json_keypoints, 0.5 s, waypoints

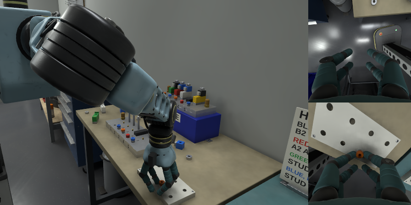R 257 -396 885, 0 0 -100, 34 -94 0, 13, tips 19 -14 131, 19 15 132, -19 13 131, -19 -12 131. L 246 450 1030, 0 0 -100, -25 -97 0, 32, tips 19 24 131, 19 -24 131, -19 -24 131, -19 24 131. Base. Camera -93 -752 1288, 64 71 -30, 74 -67 2
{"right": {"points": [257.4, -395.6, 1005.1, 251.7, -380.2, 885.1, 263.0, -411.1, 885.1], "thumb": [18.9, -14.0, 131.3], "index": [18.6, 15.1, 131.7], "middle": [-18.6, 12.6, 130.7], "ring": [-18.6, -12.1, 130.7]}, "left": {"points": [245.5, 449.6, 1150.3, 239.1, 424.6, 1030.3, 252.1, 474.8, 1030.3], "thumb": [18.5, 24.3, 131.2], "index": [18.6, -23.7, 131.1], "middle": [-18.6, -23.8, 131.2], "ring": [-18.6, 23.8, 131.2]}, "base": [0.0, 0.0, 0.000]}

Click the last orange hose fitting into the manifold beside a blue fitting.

{"right": {"points": [257.6, -395.0, 1018.7, 254.1, -385.6, 898.7, 261.0, -404.4, 898.7], "thumb": [18.9, -8.1, 128.8], "index": [18.6, 6.1, 127.7], "middle": [-18.6, 6.6, 127.7], "ring": [-18.6, -5.2, 127.7]}, "left": {"points": [245.7, 449.4, 1150.4, 239.1, 424.3, 1030.4, 252.2, 474.6, 1030.4], "thumb": [18.5, 24.4, 131.1], "index": [18.6, -23.5, 131.3], "middle": [-18.6, -24.1, 131.2], "ring": [-18.6, 24.1, 131.3]}, "base": [0.0, -0.2, 0.000]}
